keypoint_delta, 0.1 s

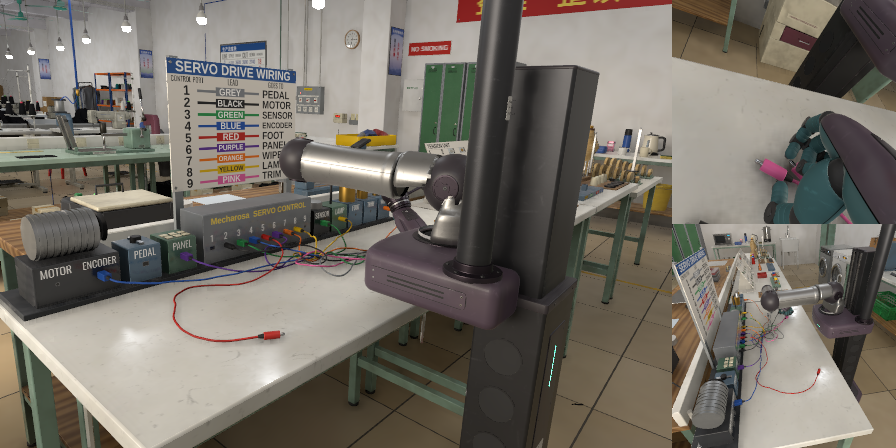R 246 393 1224, 16 98 6, 39 0 -92, 15, tips 17 26 106, 17 68 108, 6 44 74, -10 40 66, -21 40 59. Base. Camera 403, 1 25 97, 100 -4 0

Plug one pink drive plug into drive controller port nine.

R505514503501500495496500503t500500500i500500500m500500499r500500500l500500500 B500500500
